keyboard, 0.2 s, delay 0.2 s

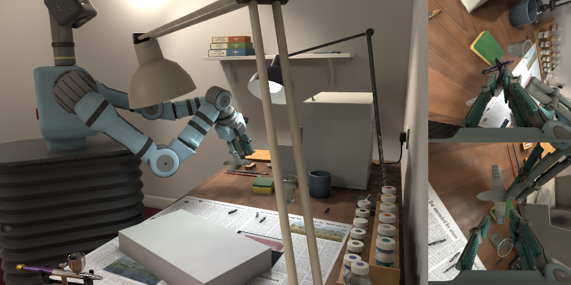R 83 310 1236, 32 83 46, 64 -54 54, 39. L 90 334 1325, 36 75 -56, 33 -66 -67, 13. Camera 462, -1 22 98, 100 3 0

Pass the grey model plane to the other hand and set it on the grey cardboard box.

R> d6 f13 w7 i1 L> r1 x3
